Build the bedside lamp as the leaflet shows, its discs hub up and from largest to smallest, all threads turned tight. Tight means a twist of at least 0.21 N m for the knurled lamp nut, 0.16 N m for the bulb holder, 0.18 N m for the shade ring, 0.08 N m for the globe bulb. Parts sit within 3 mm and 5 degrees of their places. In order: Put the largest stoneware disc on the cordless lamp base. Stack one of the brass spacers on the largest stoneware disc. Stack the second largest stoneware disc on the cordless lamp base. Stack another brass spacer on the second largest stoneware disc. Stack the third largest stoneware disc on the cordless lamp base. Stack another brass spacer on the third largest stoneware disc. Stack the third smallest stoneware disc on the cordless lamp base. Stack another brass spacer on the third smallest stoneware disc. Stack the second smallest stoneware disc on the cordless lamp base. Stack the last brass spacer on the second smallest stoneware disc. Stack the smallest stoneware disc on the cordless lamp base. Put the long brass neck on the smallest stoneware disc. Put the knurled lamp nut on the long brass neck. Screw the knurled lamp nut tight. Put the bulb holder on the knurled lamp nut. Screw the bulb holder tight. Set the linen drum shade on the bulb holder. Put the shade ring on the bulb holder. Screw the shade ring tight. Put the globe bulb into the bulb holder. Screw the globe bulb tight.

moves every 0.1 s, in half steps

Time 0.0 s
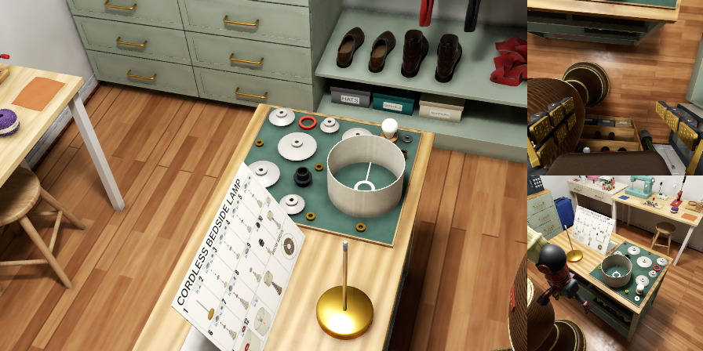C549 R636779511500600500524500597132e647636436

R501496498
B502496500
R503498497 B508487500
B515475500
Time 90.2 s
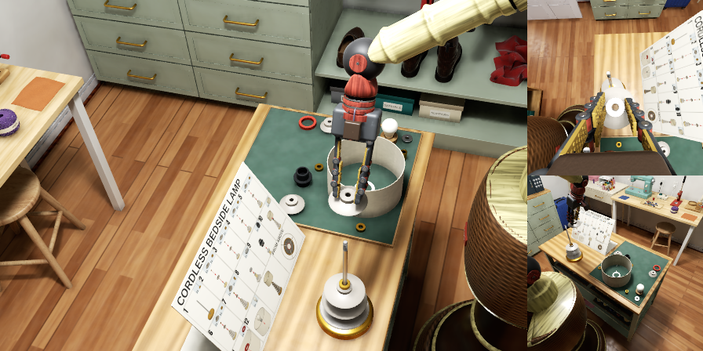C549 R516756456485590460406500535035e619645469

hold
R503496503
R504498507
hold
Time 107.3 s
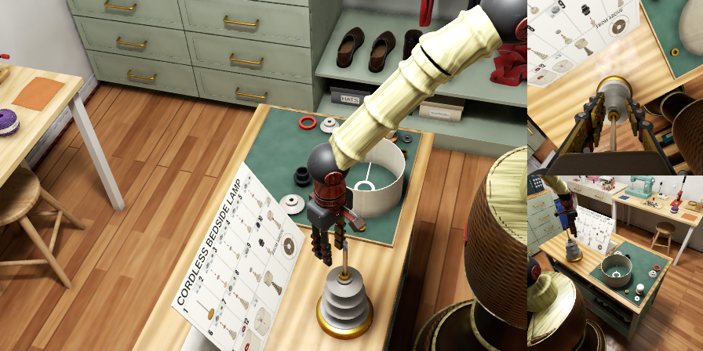C549 R504791446500600499576500565037e583652459

R465494613
R469508620
R471516621
R471518621
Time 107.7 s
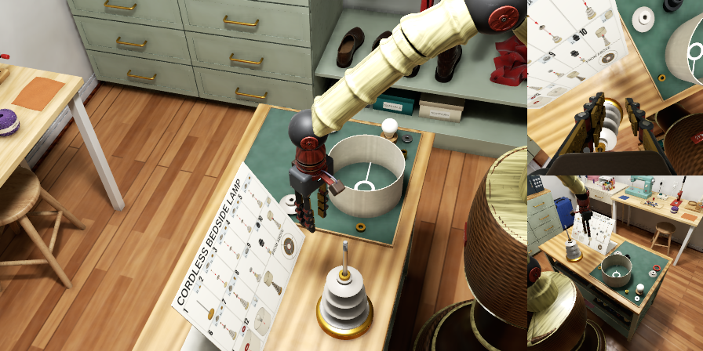C549 R497792470501600499576500564039e578655468

R471518621
R473516623
R473518623
R471524621
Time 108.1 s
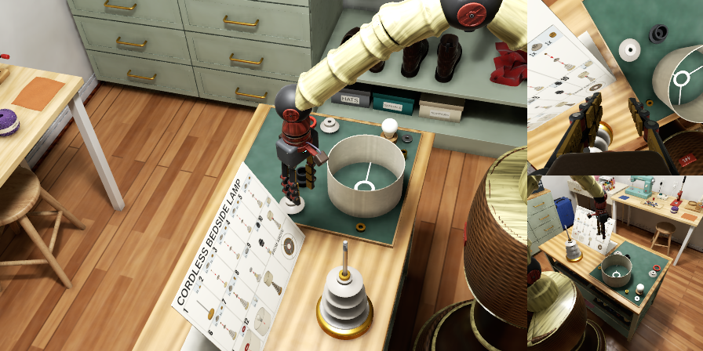C549 R491796492501600499576500564048e571660480

R473542613
R474560603504502501500
R482584582
R486598560
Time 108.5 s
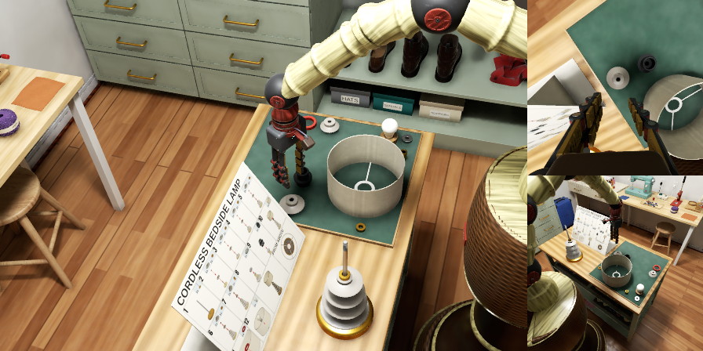C549 R485808517501600499577500564048e562671491

R495598534501500502500
R498582514
R501556502
R502534499
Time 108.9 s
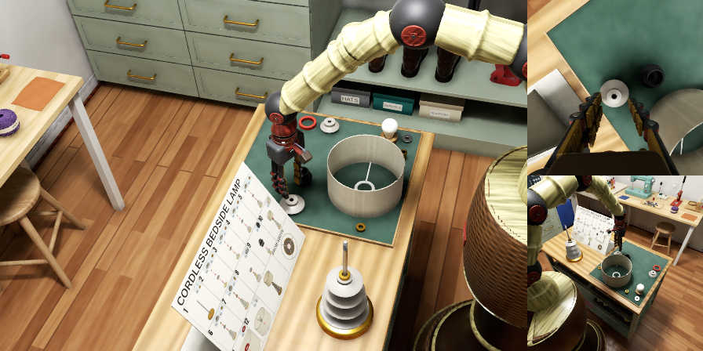C549 R484826522501600500577500564048e556682496

R502514499
hold
R502498499
hold
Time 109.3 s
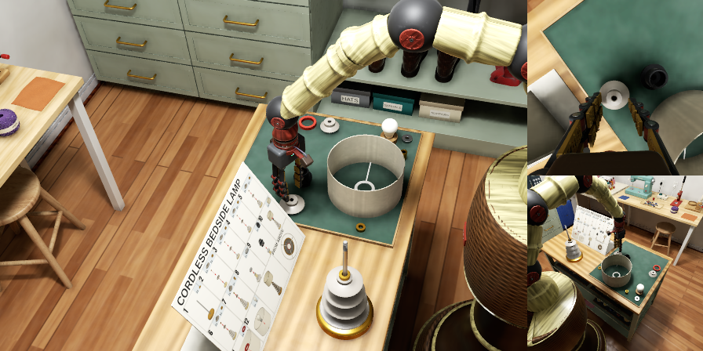C549 R484828522500600500577500564048e555683496

hold
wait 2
R501496498
hold
hold
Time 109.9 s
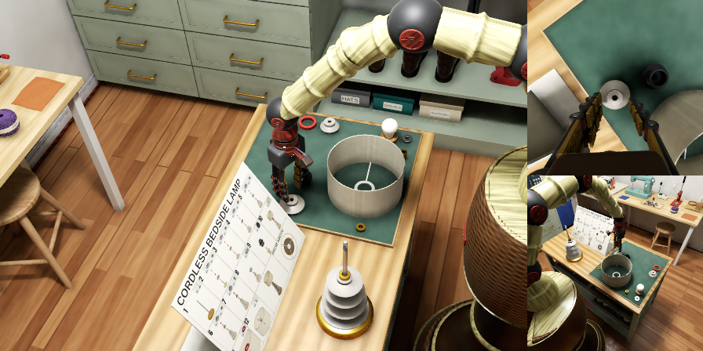C549 R484828521500600500577500564048e555683496

hold
R502508499
R502518499
R503532497
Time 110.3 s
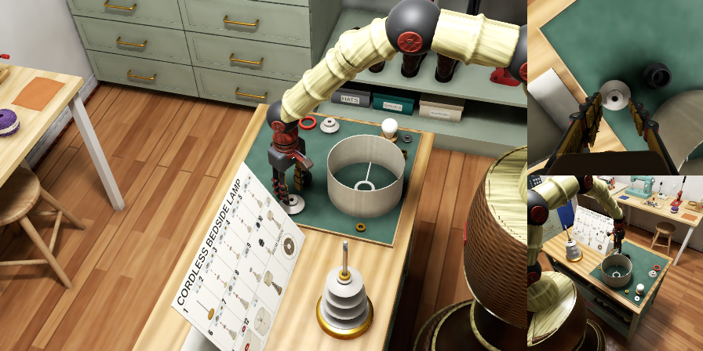C549 R484831521500600500577500564048e554685496

R501534498
R502532499
R502520501
hold
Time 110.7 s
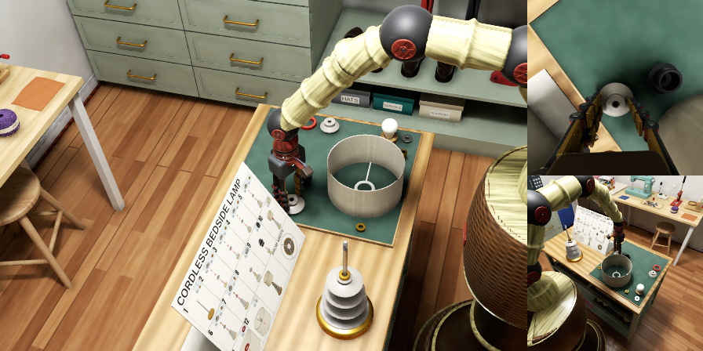C549 R484837521500600500577500564048e552689497

R504500499
hold
R502498501500500500476
hold
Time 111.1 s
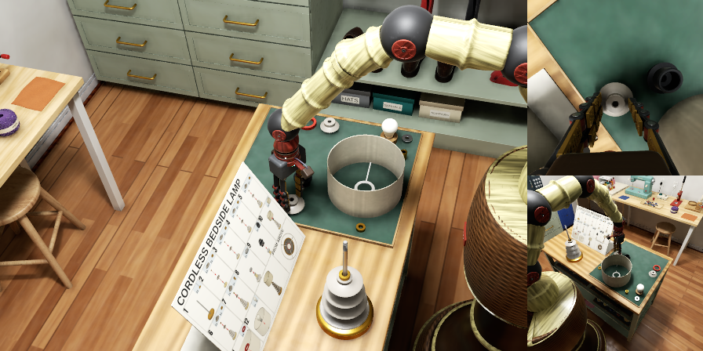C549 R484837521500600500577500564048e552689497

R502496501
hold
hold
hold
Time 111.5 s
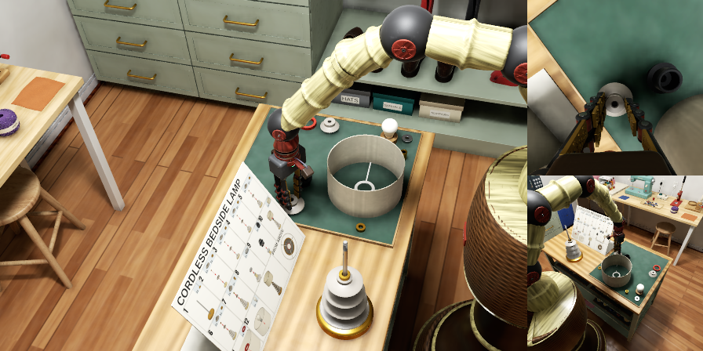C549 R484837521500600500577500564035e552689497

hold
hold
hold
hold
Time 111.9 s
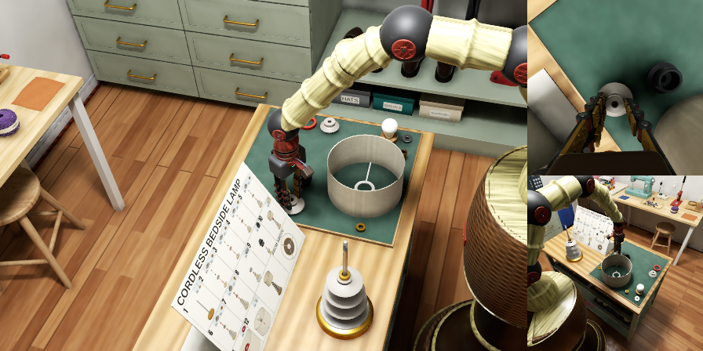C549 R484837521500600500577500564034e552689497

hold
hold
R502482501
R502460499
R503424497
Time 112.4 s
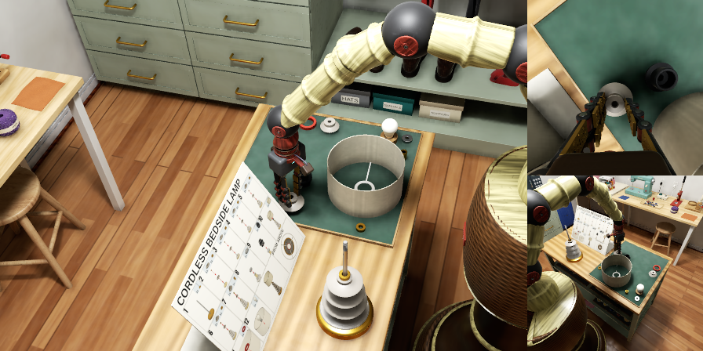C549 R484833520500600500577500564034e553687496

R505396491
R509378474
R516380455
R525392432
